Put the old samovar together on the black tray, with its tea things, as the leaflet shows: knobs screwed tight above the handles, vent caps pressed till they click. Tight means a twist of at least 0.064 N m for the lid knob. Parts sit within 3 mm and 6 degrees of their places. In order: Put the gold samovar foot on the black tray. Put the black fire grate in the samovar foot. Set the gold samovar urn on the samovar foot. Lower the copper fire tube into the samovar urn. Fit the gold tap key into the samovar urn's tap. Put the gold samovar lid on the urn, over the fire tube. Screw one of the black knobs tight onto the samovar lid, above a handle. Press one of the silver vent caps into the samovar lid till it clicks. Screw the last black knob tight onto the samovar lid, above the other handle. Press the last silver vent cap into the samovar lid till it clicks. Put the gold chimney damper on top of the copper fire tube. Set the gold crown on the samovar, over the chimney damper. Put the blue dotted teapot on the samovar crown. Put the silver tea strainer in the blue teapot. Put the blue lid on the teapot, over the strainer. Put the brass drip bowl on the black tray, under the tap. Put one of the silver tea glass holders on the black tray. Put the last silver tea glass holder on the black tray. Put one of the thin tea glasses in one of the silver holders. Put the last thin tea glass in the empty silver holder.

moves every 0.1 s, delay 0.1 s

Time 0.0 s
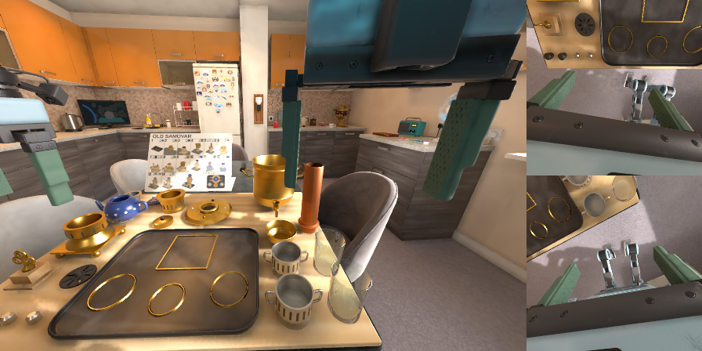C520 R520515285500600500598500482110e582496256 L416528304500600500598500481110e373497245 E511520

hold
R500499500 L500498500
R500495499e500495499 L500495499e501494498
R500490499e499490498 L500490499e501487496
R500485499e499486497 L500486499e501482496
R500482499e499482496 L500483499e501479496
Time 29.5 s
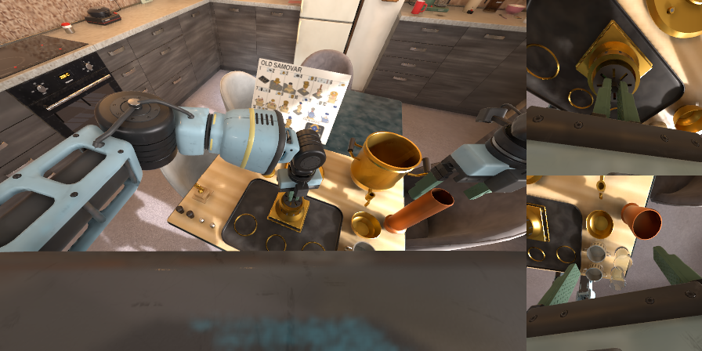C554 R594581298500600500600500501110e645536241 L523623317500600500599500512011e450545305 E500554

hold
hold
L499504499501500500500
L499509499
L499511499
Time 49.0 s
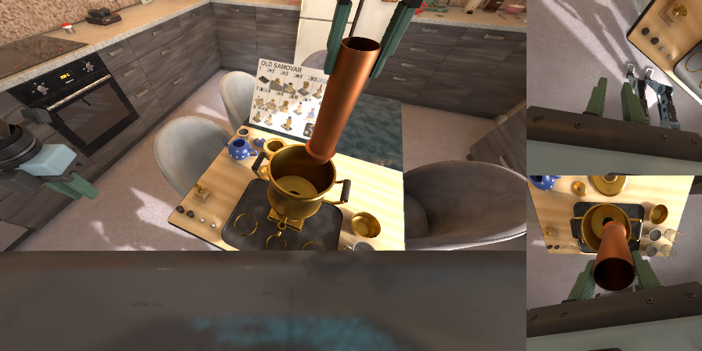C554 R527529317500600501599500487051e597496288 L404581296500600500600500502023e355536236 E500554

R487541501e497515511
R498542500e505517508
R502543500e507518507
R501543500e507519507
R500543500
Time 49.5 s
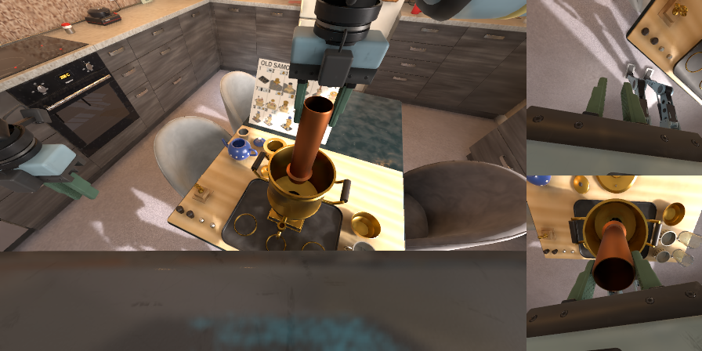C554 R521552317499600501599501487051e595504293 L404581295500600500600500502023e355536236 E500554

R500543499
R501537499
R501528500
R501514500
hold
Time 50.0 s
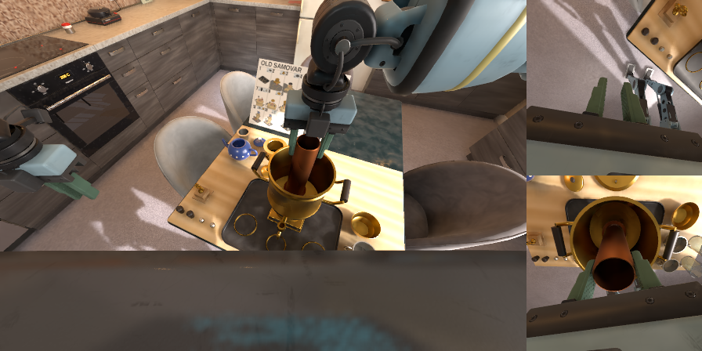C554 R521572317499600501599501487051e597514297 L404582295500600500600500502023e355536236 E500554

hold
R500503499
R500507498499500499500
R500509499
R499509500
R500512500
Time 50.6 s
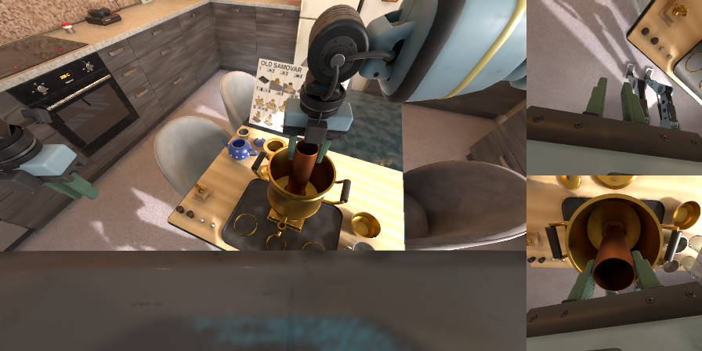C554 R522575317500600500599500487051e596516298 L404582296500600500600500502023e355536236 E500554

R500514499
R500515499
R500514500
R500510500
R500506500
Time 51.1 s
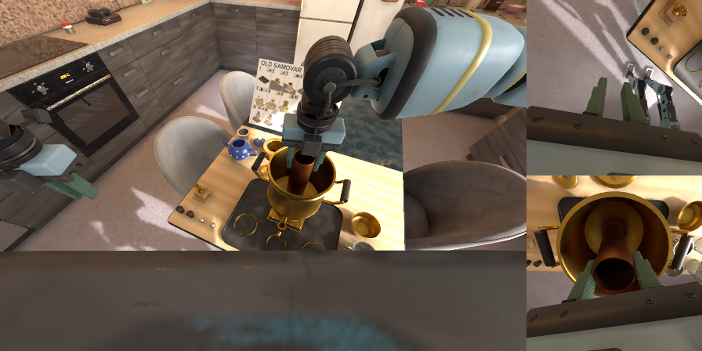C554 R521583317500600500599500487051e596520299 L404582296500600500600500502023e355536236 E500554

R500502500
hold
hold
R500501500500500500524
hold
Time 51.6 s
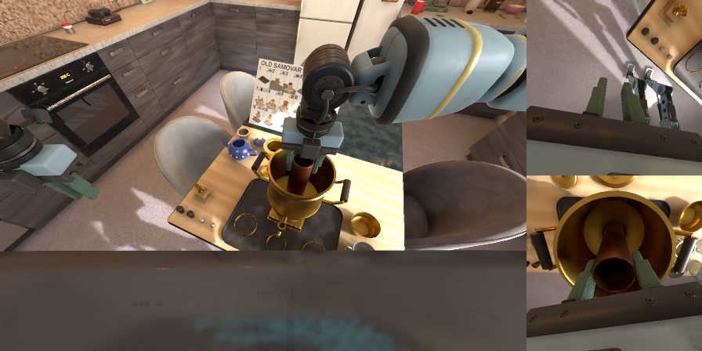C554 R521585317500600500599500487053e596521300 L404582296500600500600500502023e355536236 E500554

hold
hold
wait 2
R500487500 L507500507500508500500
R500473499 L515501516500516500500
R504465499 L522503523500524500500
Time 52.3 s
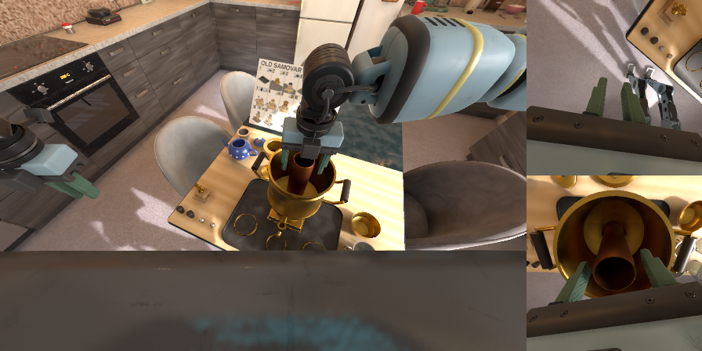C554 R521583317500600500599500487075e597521299 L405582297500600500600500497023e355535238 E500554

R511464497500499500500 L526506528500530500500e513487539
R526469493500498500500e523486483 L528509530500532500500e516487540
R541477489500497500500e536492475 L528512530501533500500e518491539
R549486486499497500500e542501471 L528515529501533500500e519496537
R551494485499497500500e543508469 L527518527500533500500e520499535
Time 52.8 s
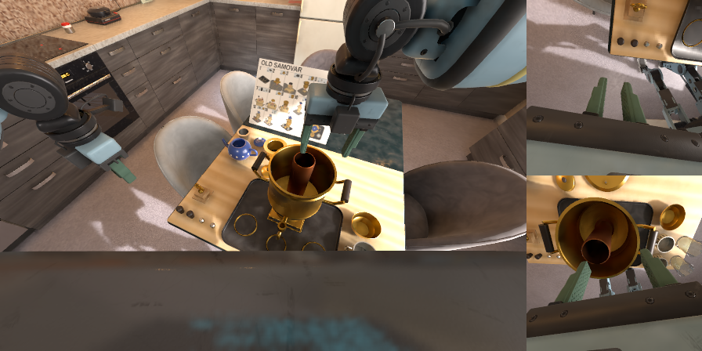C554 R533565314500600501599500490075e607513291 L419585311500600500583500445023e363529259 E500554

R551501486e542512466 L525522526500533500500e521503533
R551506486500498500500e539515463 L523525525501533500500e521506530
R551510486499497499500e536519460 L522528522501533500500e520510527
R550513485499497499500e533521460 L520531520501533500500e520511524
R549517486500497500500e529522457 L518534518501533499500e519513521
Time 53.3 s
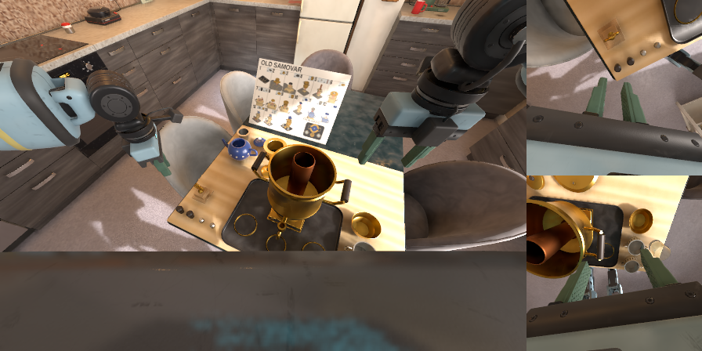C554 R561566306500600500600500494075e630520272 L432598325499600499534500406023e374531277 E500554

R548519487500497500500 L515536515501533500500e517515518
R547522486499497499500 L511539511500533500500e515518515
R544522487500497499500 L508538508500531500500e512517511
R535520490500498500500 L504532505501523500500
R525516493 L501524501501514500500
